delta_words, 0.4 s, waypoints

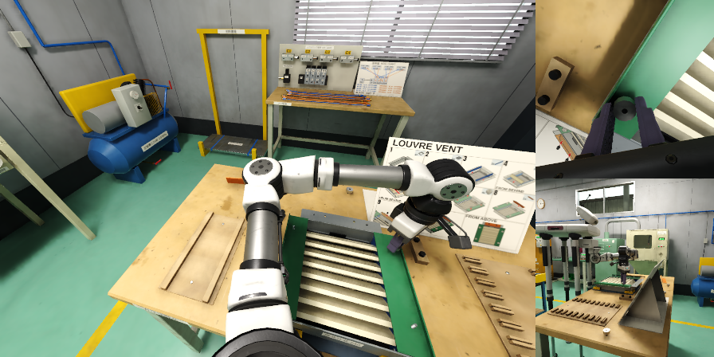R 346 461 289, 0 100 0, -86 0 -51, 26. Base. Head 0 39. Camera 548, 0 63 78, 100 0 0

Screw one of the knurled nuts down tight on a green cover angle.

R right 0 cw 55 close 26 B500500500 E498500
